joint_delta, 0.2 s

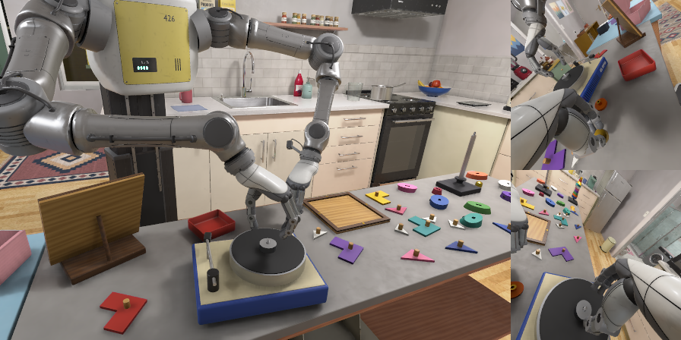R joints 54 34 -58 85 -131 55 -157, 651 -15 149, 0 0 -100, 80 60 0, 49, tips 13 18 134, 25 83 136, 6 83 135, -11 84 131. L joints 62 62 -114 98 -17 5 78, 521 214 60, 0 0 -100, -34 94 0, 10, tips 16 -36 134, 25 -61 135, 6 -62 135, -11 -57 132. Torso joints 848. Camera 1049 -419 504, -69 62 -37, 66 75 3

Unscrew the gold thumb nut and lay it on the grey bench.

R506504485494506483502499t500500500i499500500m500500500r500500500 L470484519474502498488490t501484494i498509496m500505498 T499
